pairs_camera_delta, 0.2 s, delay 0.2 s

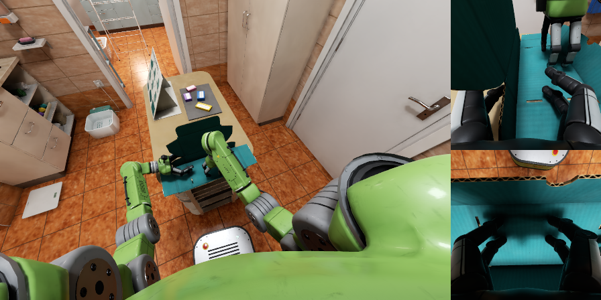R -49 103 799, -1 54 84, -93 31 -21, 71, tips 18 -43 147, 18 43 146, -18 42 147, -18 -43 146. L -194 63 791, 87 -12 47, 34 84 -42, 58, tips 18 38 147, 18 -36 146, -18 -40 147, -18 38 147. Base. Head -14 57. Camera 1603, 0 -55 -84

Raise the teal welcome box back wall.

R: position x=+3 y=+7 z=+9 rotation rx=-0.6 ry=+0.4 rz=-0.6 grip=-1 thumb thumb_x=+0 thumb_y=+0 thumb_z=+0 index index_x=+0 index_y=-1 index_z=+1 middle middle_x=+0 middle_y=+2 middle_z=+1 ring ring_x=+0 ring_y=-1 ring_z=+2 | L: position x=+5 y=+10 z=+15 rotation rx=+3.5 ry=-0.8 rz=+2.3 grip=-16 thumb thumb_x=+0 thumb_y=-1 thumb_z=+0 index index_x=+0 index_y=+7 index_z=+0 middle middle_x=+0 middle_y=+1 middle_z=+0 ring ring_x=+0 ring_y=+0 ring_z=+0 | base forward=+0 left=+0 turn_left=+0.0
